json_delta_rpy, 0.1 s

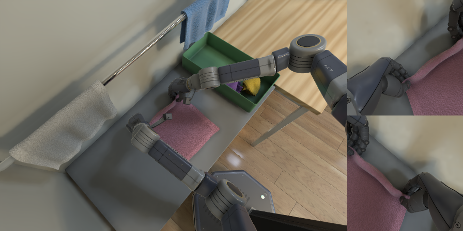R 594 -127 17, -2 10 -99, 98 18 0, 2, tips 17 42 122, 21 60 125, 4 59 125, -12 55 122, -28 57 110. L 604 64 17, -2 -10 -99, -99 17 0, 2, tips 17 -42 122, 21 -60 125, 4 -59 124, -12 -55 122, -28 -57 109. Camera 315 171 775, 28 -28 -92, -74 -67 -3

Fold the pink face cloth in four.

{"right": {"position": {"x": -1.7, "y": 0.5, "z": 4.3}, "rotation": {"roll": 0.1, "pitch": -0.5, "yaw": 0.0}, "grip": 0.00}, "left": {"position": {"x": -2.3, "y": 0.8, "z": 3.7}, "grip": 0.00}}
